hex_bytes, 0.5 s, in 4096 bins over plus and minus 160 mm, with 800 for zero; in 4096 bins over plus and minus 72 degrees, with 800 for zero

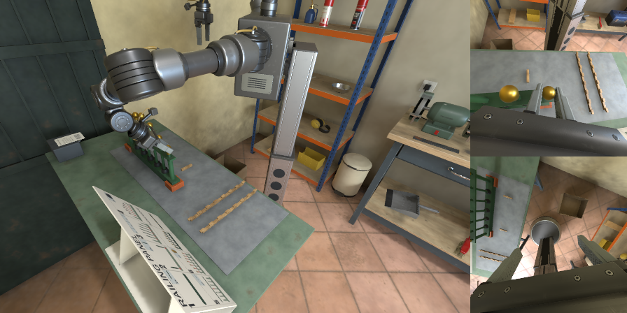R -144 203 1223, 0 100 0, 21 0 98, 110. L -233 506 717, 57 75 34, 51 1 -86, 23. Base. Camera 710, 3 60 80, 100 -6 0

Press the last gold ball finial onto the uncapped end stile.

80080080080080080000082080778A800800800A8C800800800
